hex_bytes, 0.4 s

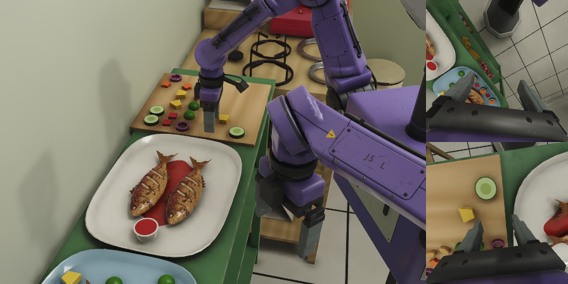R -6 786 1128, 0 100 0, -18 0 -98, 63. L 113 578 533, 0 100 0, 56 0 -83, 94. Base. Camera 844, 0 61 79, 100 0 0

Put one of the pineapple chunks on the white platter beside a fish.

8D95D38607FC8018399B3800800800800800800000800800800
